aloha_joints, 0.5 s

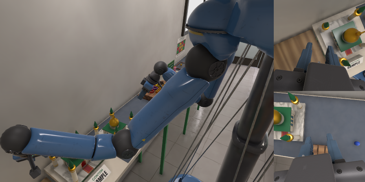R joints -27 1 130 -6 -102 7, 458 -49 203, 47 13 -87, 28 -96 1, 34. L joints 45 36 77 30 -105 -69, 558 545 205, 42 -28 -87, -56 -83 0, 34. Torso joints 766. Base. Camera -8 714 754, 47 -72 -50, -84 -54 -1
[0.793, 0.628, 1.352, 0.531, -1.831, -1.209, 0.36, -0.467, 0.014, 2.277, -0.098, -1.787, 0.130, 0.36, 0.766, 0.000, 0.000, 0.000]

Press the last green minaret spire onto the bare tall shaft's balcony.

[0.793, 0.628, 1.353, 0.531, -1.831, -1.209, 0.36, -0.470, 0.018, 2.275, -0.100, -1.789, 0.132, 0.36, 0.766, 0.000, 0.000, 0.000]
